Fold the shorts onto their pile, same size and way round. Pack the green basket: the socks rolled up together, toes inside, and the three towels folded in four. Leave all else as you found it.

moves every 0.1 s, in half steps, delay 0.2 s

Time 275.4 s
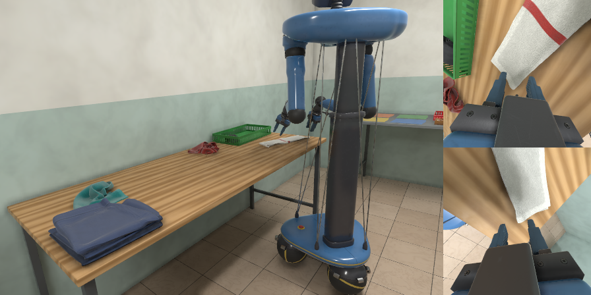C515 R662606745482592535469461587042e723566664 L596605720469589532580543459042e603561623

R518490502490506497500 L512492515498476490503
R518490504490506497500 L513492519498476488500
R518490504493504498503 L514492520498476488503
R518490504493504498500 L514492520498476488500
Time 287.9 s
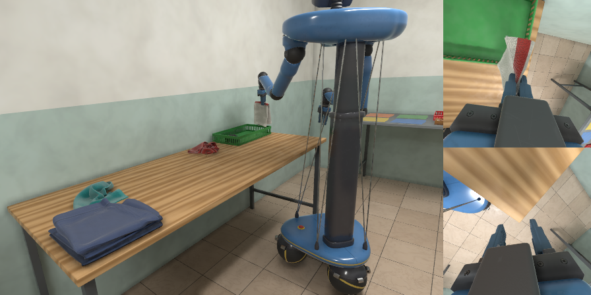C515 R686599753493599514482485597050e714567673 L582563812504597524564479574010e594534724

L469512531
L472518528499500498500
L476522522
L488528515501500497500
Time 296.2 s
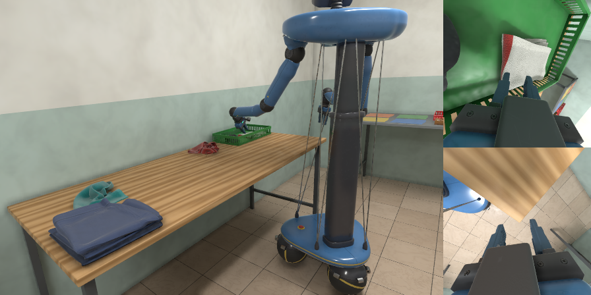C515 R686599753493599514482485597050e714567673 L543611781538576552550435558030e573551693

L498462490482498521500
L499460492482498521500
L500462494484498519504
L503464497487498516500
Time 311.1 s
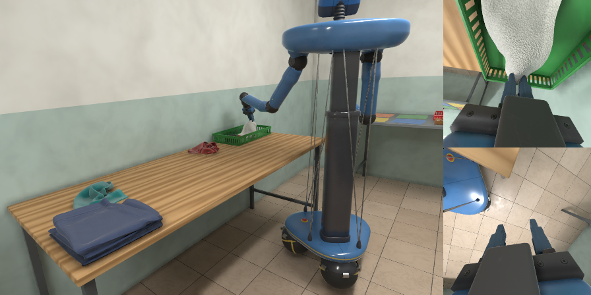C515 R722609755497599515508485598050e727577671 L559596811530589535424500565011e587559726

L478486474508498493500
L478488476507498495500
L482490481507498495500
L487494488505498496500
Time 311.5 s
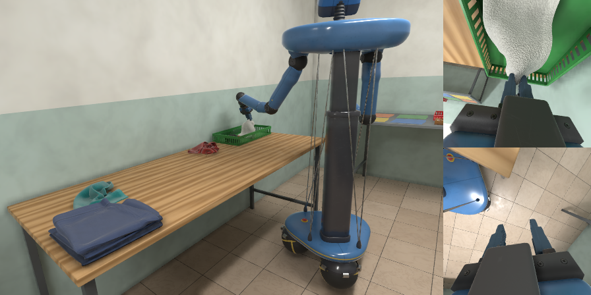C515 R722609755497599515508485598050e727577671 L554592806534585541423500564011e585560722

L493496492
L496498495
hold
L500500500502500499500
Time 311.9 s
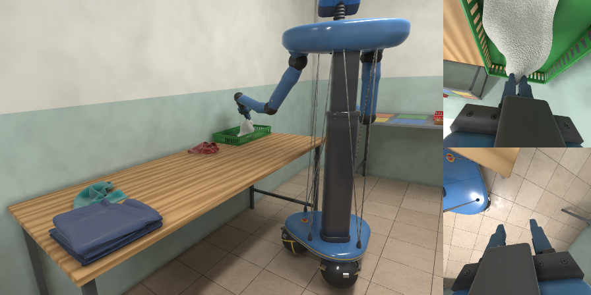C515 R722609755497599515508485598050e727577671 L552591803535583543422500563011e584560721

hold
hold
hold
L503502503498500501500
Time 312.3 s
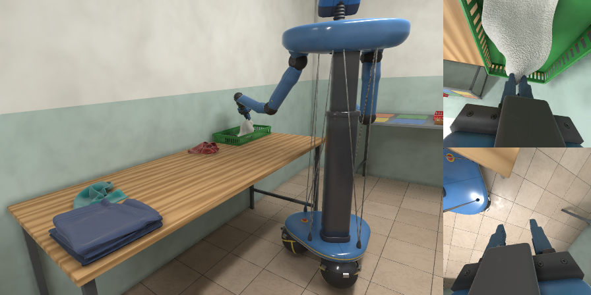C515 R722609755497599515508485598050e727577671 L552591803535583544423500563011e584561720

L507504508497500503500
L510506515495498504500
L511508519496498506500
L515510522494500507500
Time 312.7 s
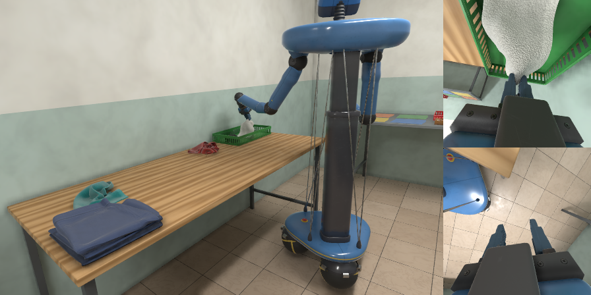C515 R722609755497599515508485598050e727577671 L553593805534584542422500563011e585560722

L515514524492500507500
L515516524492500507500
L514518520492500507500
L513518519492500507500
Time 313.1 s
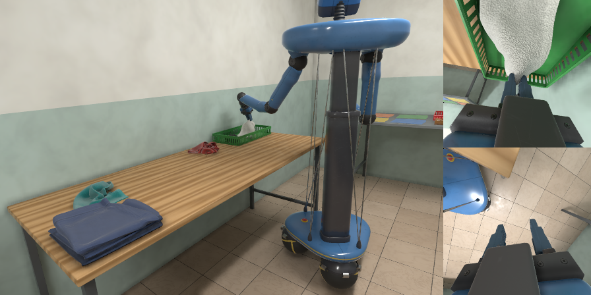C515 R722609755497599515508485598050e727577671 L557596810530588537422500563010e586559726

L511518519492500507500
L511520519492500507500
L511524517492500507500
L510524515493500509500
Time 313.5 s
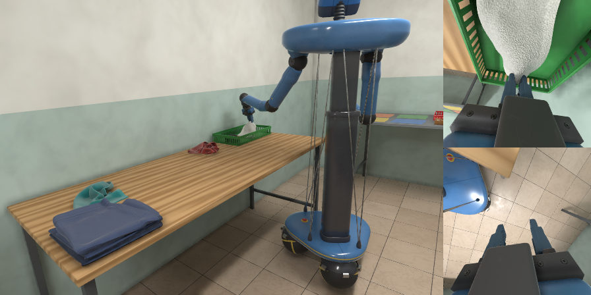C515 R722609755497599515508485598050e727577671 L559600815525592531422500563010e588556730

L508526516493500509500
L509528514490500508500
L507528512490498508500
L504526511492500507500
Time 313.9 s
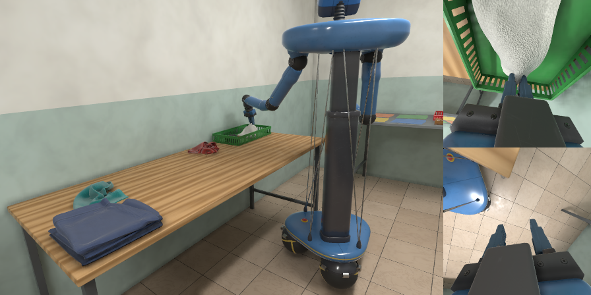C515 R722609755497599515508485598050e727577671 L561606818520595524423500563010e589554735

L503522509494500507500
L505514507
L503508501499500503500
L500504500
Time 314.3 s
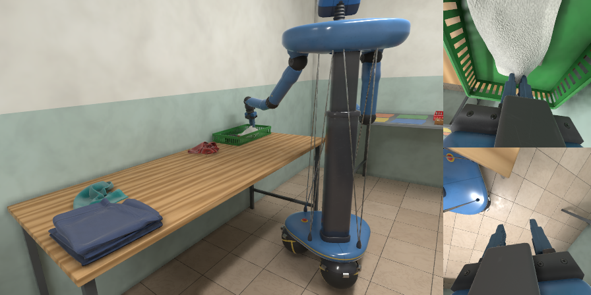C515 R722609755497599515508485598050e727577671 L563611821516597520422500563010e590552738

hold
hold
hold
L500504500498500501500
L498508501495500504500
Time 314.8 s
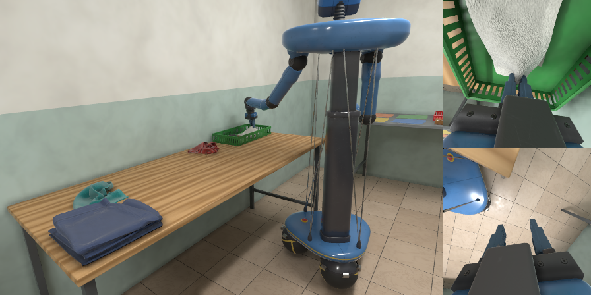C515 R722609755497599515508485598050e727577671 L563612821515597520422500563010e590551738

L499512503494498507500
L499518503494496507500
L499522503492496507500
L497526503490496508500
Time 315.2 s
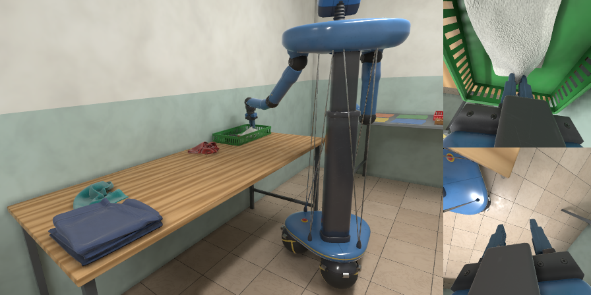C515 R722609755497599515508485598050e727577671 L562614821512598516422500562010e591550741

L497526503488496509500
L498524501488496509500
L498522501492496507500
L500518500494496507500
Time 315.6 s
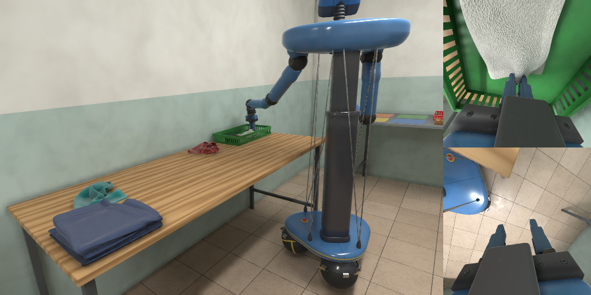C515 R722609755497599515508485598050e727577671 L562620822506599508420500560010e590543746

L500512500495498504500
L499508498497498503500
hold
hold
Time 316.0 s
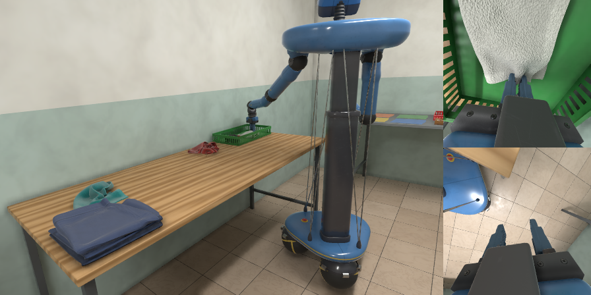C515 R722609755497599515508485598050e727577671 L562623822503600504419500558010e590539750

hold
L500504500500500500506
hold
L500504500500500500515
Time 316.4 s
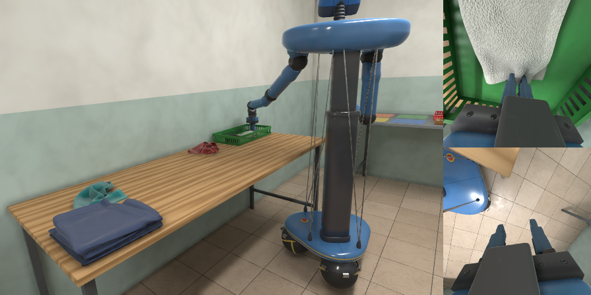C515 R722609755497599515508485598050e727577671 L562623822502600503418500557010e590539750

L499502498
L499500498500500500529
L501494497
L502486499500500500514
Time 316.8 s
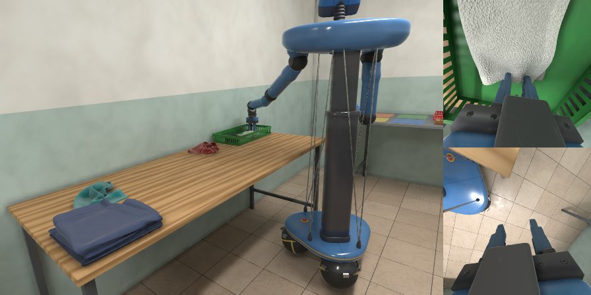C515 R722609755497599515508485598050e727577671 L561623822502600503418500557039e590539750

L500482500
L500478500502500499500
L499478498
L499476498503502501500
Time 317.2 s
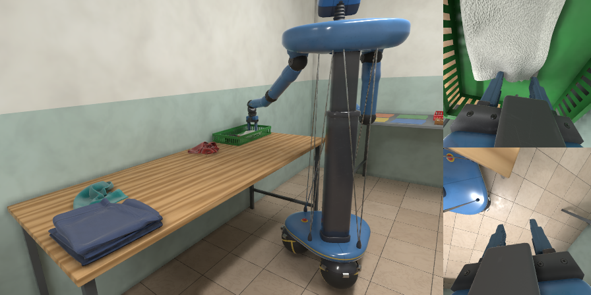C515 R722609755497599515508485598050e727577671 L562620822502600504418499557053e591542748

L499474498504502500500
L500474496504502500503
L500472494504502500500
L500474494504502500500
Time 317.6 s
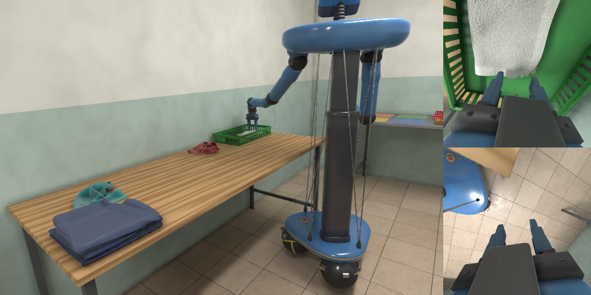C515 R722609755497599515508485598050e727577671 L561614821501600506419497558053e592547744

L500476496
L500476496504500500500
L502478493504502500500
L503478490504502500500
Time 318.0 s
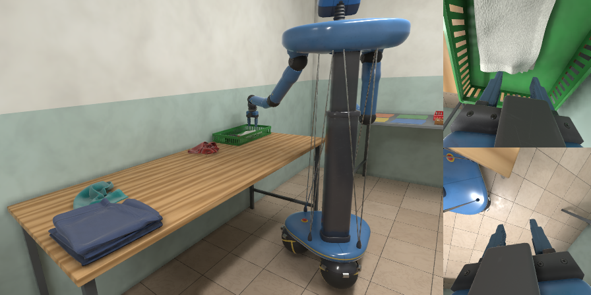C515 R722609755497599515508485598050e727577671 L562609820501600510419495559056e593550741

L503476490
L502478489503502501500
L502476489504502500500
L504478488504502500500
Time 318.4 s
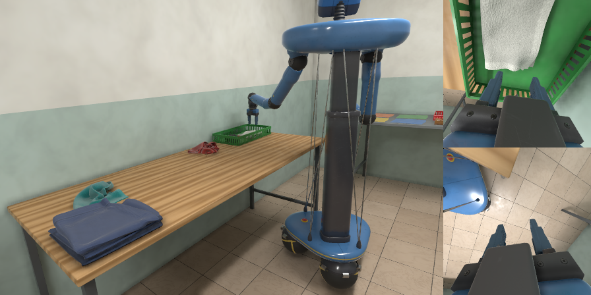C515 R722609755497599515508485598050e727577671 L562604818501599513420493560056e594553738

L506478487504502500500
L506480487504502499500
L504482488502502499500
L505484490503502501500
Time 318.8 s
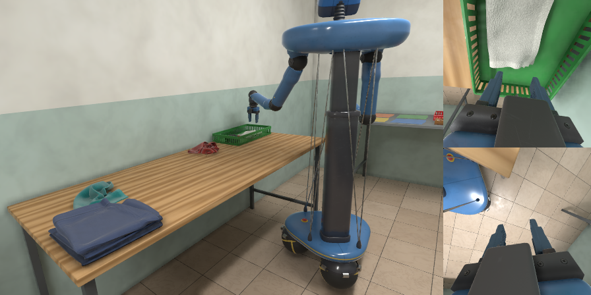C515 R722609755497599515508485598050e727577671 L563599815501599516421491561056e595557734

L504490492
hold
L499498498
L500498500
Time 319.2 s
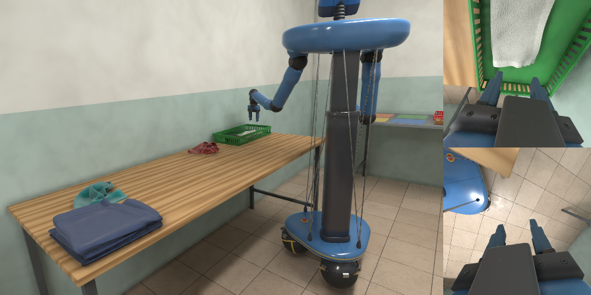C515 R722609755497599515508485598050e727577671 L564597813500598517422490561056e596558733

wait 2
L504502505501500502503
L509504512497500503507
L513508519494500507500
L515510524493500509507
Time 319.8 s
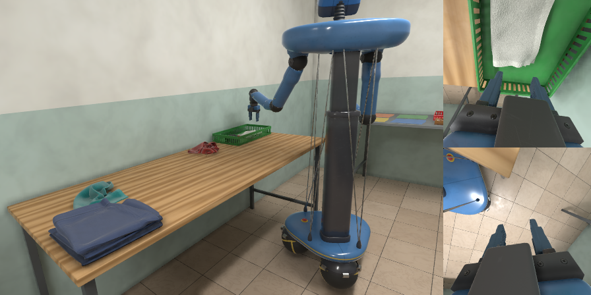C515 R722609755497599515508485598050e727577671 L564597814500599517422489561056e597557734

L519516527492500512500
L519520529492500512506
L519522527490500512500
L517524522490500514506
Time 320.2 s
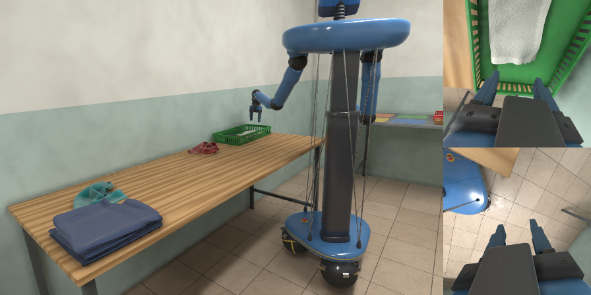C515 R722609755497599515508485598050e727577671 L567599819494599512422488562069e599555738

L513526517490500514500
L509528514490500514505
L509530512490500514500
L507534508490500512503
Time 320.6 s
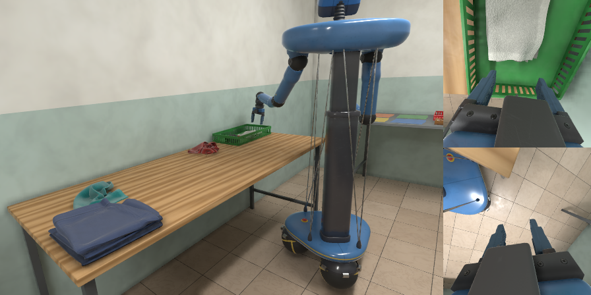C515 R722609755497599515508485598050e727577671 L571606824482598503424485563086e603548746

L507532506492502512500
L503528503493502511500
L501520502496500506500
L500512500497500503500
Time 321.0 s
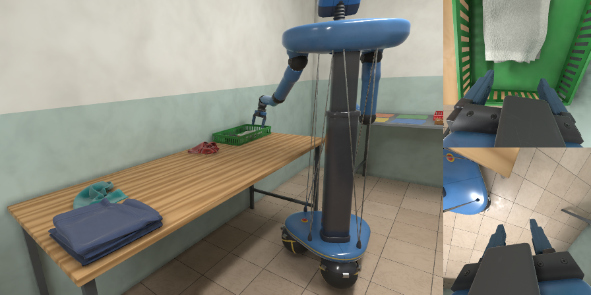C515 R722609755497599515508485598050e727577671 L573613826473596496426482565089e605542752

hold
hold
hold
L497498497501500497496
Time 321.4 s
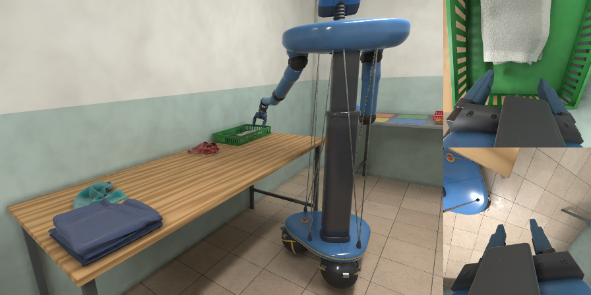C515 R722609755497599515508485598050e727577671 L573616826470595494427482566089e605540754

L492494495502498493485
L485494493505498490500
L481494490505498485476
L478494487506496483500
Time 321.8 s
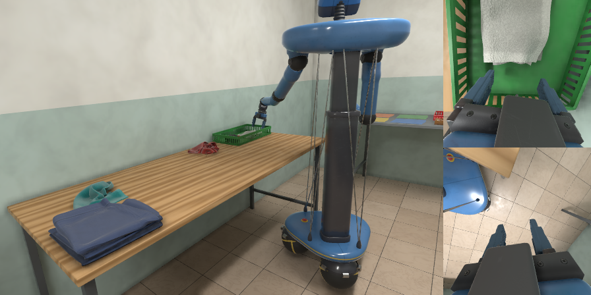C515 R722609755497599515508485598050e727577671 L572615826473596494426483565082e604541753

L475496486506496481490
L475502484505496479500
L475506484505494479493
L475514486504494482500
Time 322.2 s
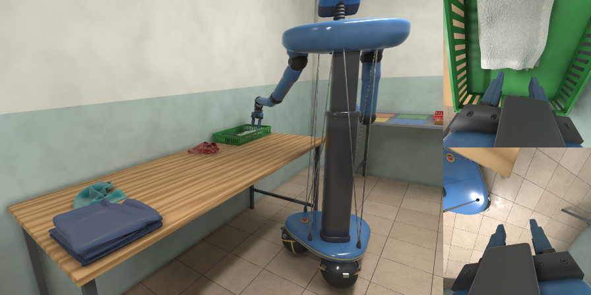C515 R722609755497599515508485598050e727577671 L566614823487599499422491562050e597545748

L481520488504496483500
L488524492
L495526498
L501526502500500500500
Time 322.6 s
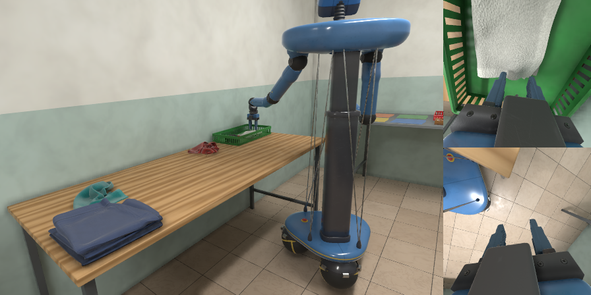C515 R722609755497599515508485598050e727577671 L562618820501600502419499559043e592544746

L502524499
L502520499500500500497
L500512500
L500506500
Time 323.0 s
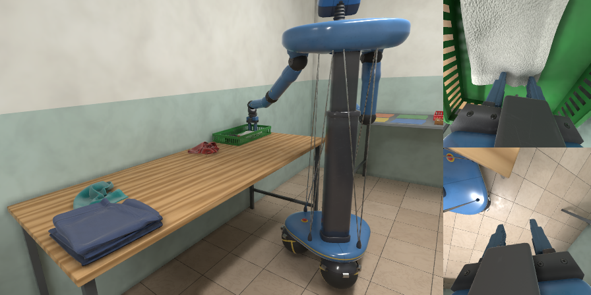C515 R722609755497599515508485598050e727577671 L562623820501600502419500559043e591542748

L499506498500500500509
hold
L500504500
hold
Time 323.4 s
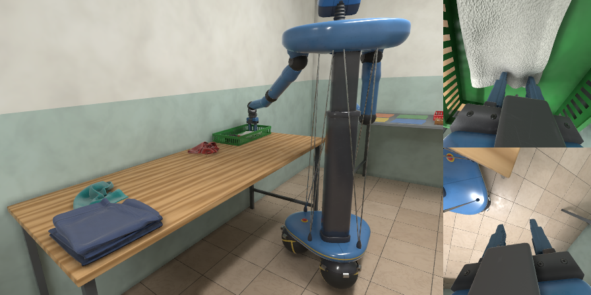C515 R722609755497599515508485598050e727577671 L562624820501600502419500559040e591541749

hold
hold
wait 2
L500504496500500500490
L500504494500500500490
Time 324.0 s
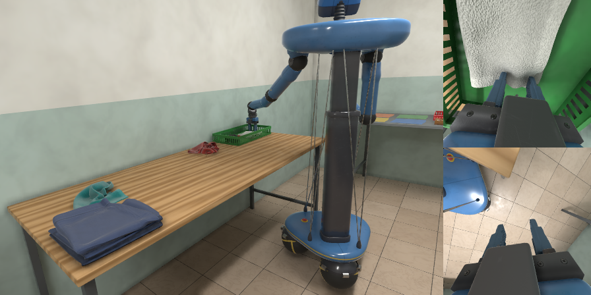C515 R722609755497599515508485598050e727577671 L562624820501600502419500559042e591541749

L500506494500500500490
L498504494500500500490
L497504493500500500490
L497504493500500500490
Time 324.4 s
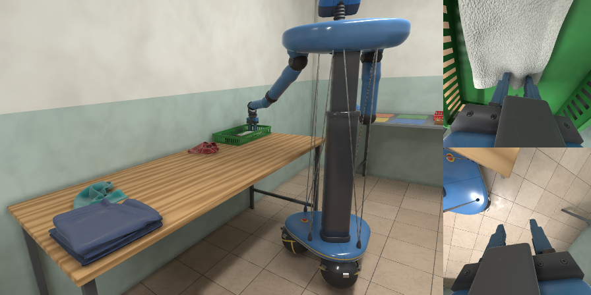C515 R722609755497599515508485598050e727577671 L562624819501600502419500559032e591542748

L499504492
L499506492
L499504492
L499504492
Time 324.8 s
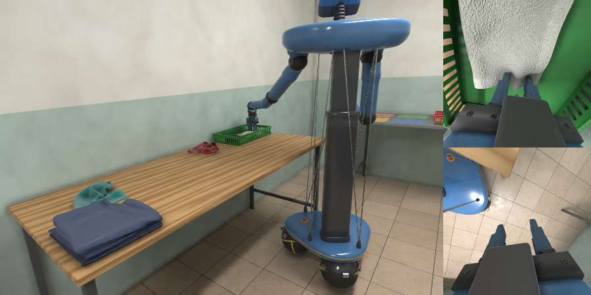C515 R722609755497599515508485598050e727577671 L561624818502600502419500559032e591544746

L499504496501500502490
L499504496500500500490
L499506498498500501492
L499506498498500501492
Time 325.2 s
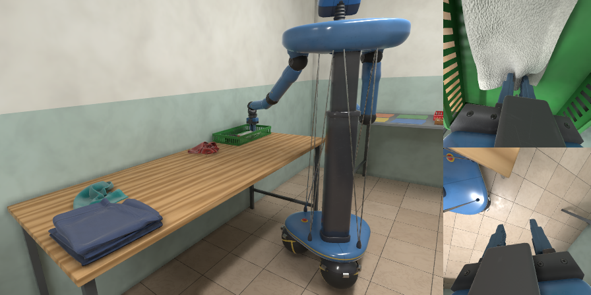C515 R722609755497599515508485598050e727577671 L561624817501600502419500559016e592546745

L499506498500500500494
L499508498500500500494
L499508496500500500494
L499502498
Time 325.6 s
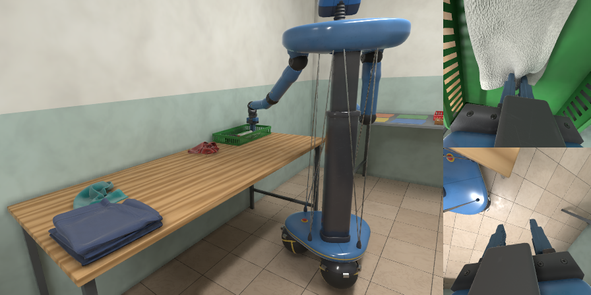C515 R722609755497599515508485598050e727577671 L562624817501600502419500559012e592545745

L497498499501500497500
L497490499504500494500
L495482498506500493500
L495476498507502495500
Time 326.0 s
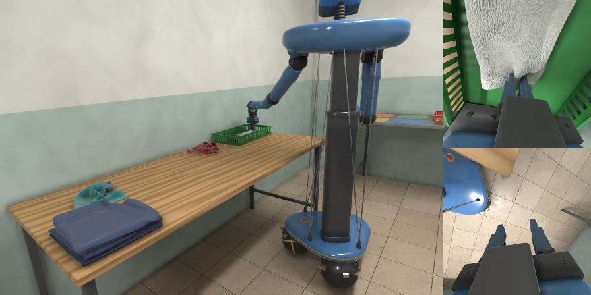C515 R722609755497599515508485598050e727577671 L561623817502600503419500559011e592547744

L496470500508504493500
L496468500510502492500
L493470498510502492500
L491470499508504493500
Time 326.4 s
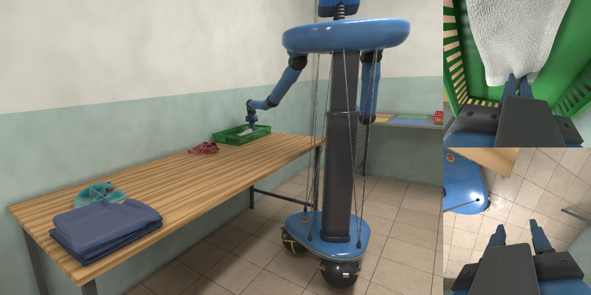C515 R722609755497599515508485598050e727577671 L560617817506599509420499560011e591551740

L489472500508504493500
L490476497508502493500
L492480496506502493500
L495486498504504494500
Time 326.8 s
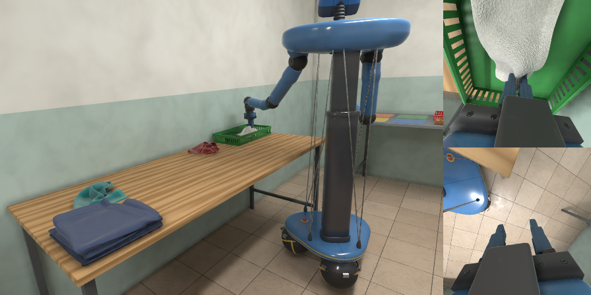C515 R722609755497599515508485598050e727577671 L558611817512598516421499562011e589552737

L496490500
hold
hold
L500500500
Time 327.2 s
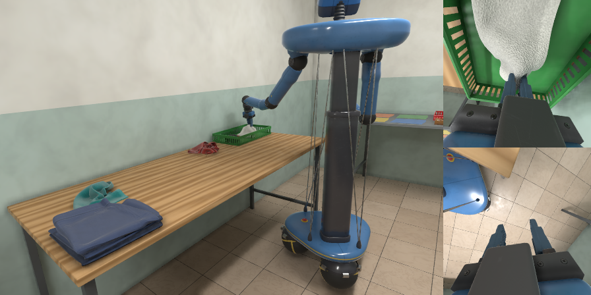C515 R722609755497599515508485598050e727577671 L557608817515597519422500563011e588552736

hold
hold
L501502502
L501504504
L500508504498502501500
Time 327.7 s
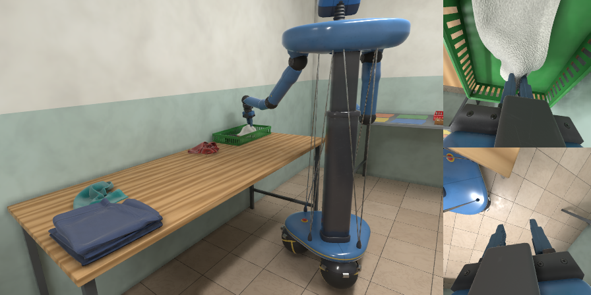C515 R722609755497599515508485598050e727577671 L557608817515597519422500563011e588552737

L498512507
L499512509497500503500
L500514511498500505500
L498516511498500505500
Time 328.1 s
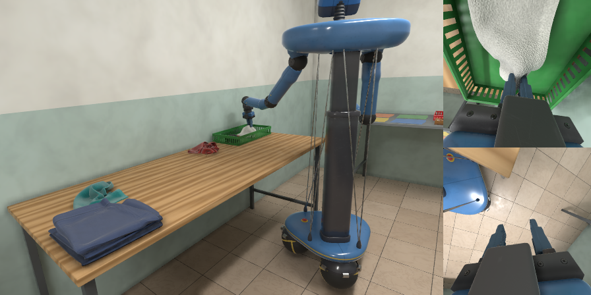C515 R722609755497599515508485598050e727577671 L557611819513598517422499563011e588550739

L498514511498498505500
L499512509498498505500
L498510507498498505500
L498506505
